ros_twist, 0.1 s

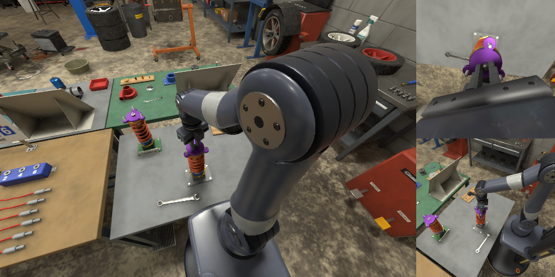R 383 86 290, 1 0 -100, 43 -90 1, 16. Base. Head -16 52. Camera 13 133 802, 60 -17 -78, -27 -96 0

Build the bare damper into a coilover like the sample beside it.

twist: {linear: {x: 0.000, y: 0.000, z: 0.000}, angular: {x: -0.01, y: 0.00, z: -0.02}}
gripper: {position: 0.029}
cmd_vel: {linear: {x: 0.000, y: 0.000}, angular: {z: 0.00}}
head: {pan: 0.00, tilt: 0.00}
